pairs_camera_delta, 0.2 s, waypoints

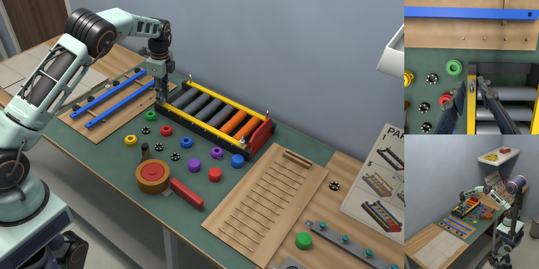R -150 -143 1330, -2 71 70, 36 -65 67, 29. Base. Camera 924, 2 -71 -70

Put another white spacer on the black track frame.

position x=-1 y=-14 z=-13 rotation rx=+0.0 ry=-0.4 rz=-0.4 | base forward=+0 left=+0 turn_left=+0.0
